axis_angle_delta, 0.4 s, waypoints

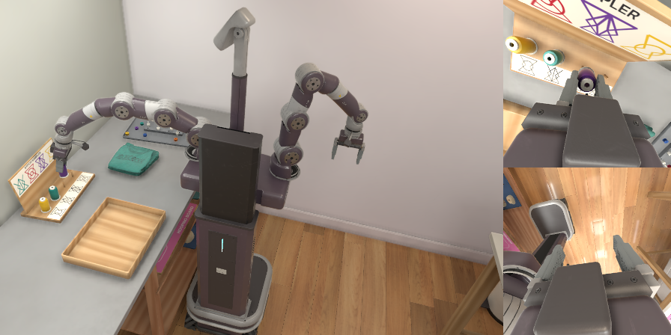R 168 -426 280, 0 0 -100, 0 -100 0, 94. L -104 773 131, -7 26 -96, 96 26 0, 34. Base. Camera -1285 -294 1316, 76 14 -63, 24 -97 7

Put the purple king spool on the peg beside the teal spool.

right position: 0.0 0.0 0.0; rotation: -0.52 0.86 -0.01 0.1
left position: -1.3 0.5 -1.7; rotation: 0.28 0.18 0.94 1.6; gripper: 2.8
base: 0.0 0.0 0.0
